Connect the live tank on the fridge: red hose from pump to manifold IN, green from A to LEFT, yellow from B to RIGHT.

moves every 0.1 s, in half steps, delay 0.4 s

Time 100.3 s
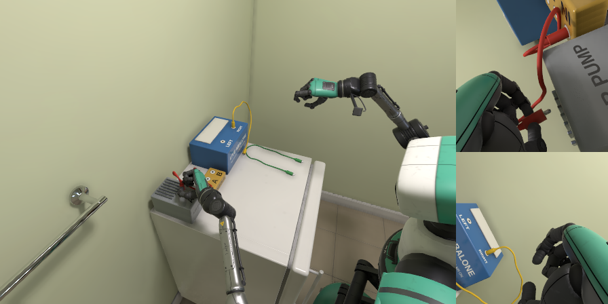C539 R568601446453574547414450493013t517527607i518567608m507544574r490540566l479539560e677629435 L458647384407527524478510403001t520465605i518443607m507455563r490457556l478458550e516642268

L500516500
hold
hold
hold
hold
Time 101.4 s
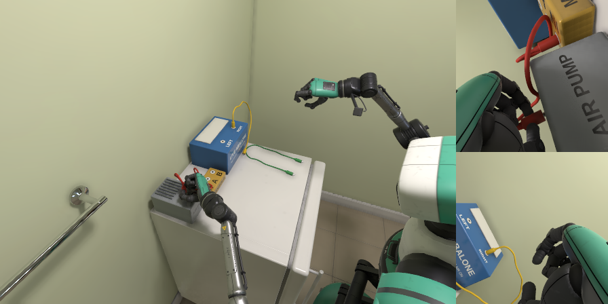C539 R568601446453574547414450493013t517527607i518567608m507544574r490540566l479539560e677629435 L459650384407526524477510403001t518465605i518443607m507455563r490457556l478458550e517644267

hold
hold
hold
hold
hold
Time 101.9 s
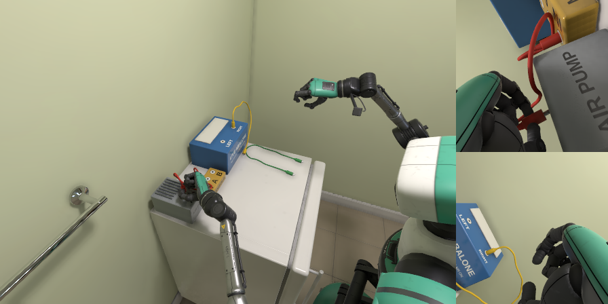C539 R568601446453574547414450493013t517527607i518567608m507544574r490540566l479539560e677629435 L459649384407527524478510403001t519465605i518443607m507455563r490457556l478458550e517643267

hold
L500498500487504503500t502477486
L500498500476506504500
L498498499482504503500
hold
L500506500
L500510500
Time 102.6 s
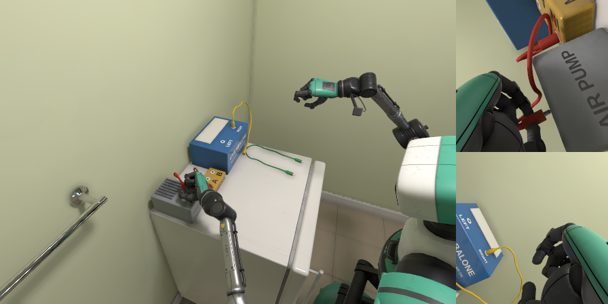C539 R568601446453574547414450493013t517527607i518567608m507544574r490540566l479539560e677629435 L459649384407527524476504403001t518465605i518443607m507455563r490457556l478458550e516642267

L500514500
L500512500
L500512500
hold
L498510499498500499500
